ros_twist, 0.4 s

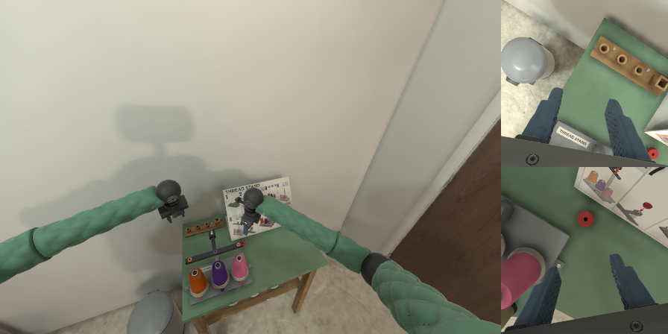R 688 -13 188, 6 10 -99, 88 -48 0, 54. L 698 324 267, 23 16 -96, 57 -82 0, 47. Camera 154 0 886, 84 -3 -54, -4 -100 0

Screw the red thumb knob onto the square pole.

right_twist: {linear: {x: 0.049, y: 0.060, z: -0.214}, angular: {x: -0.18, y: 0.12, z: -0.07}}
right_gripper: {position: 0.054}
left_twist: {linear: {x: 0.000, y: 0.000, z: 0.000}, angular: {x: 0.00, y: 0.00, z: 0.00}}
left_gripper: {position: 0.047}
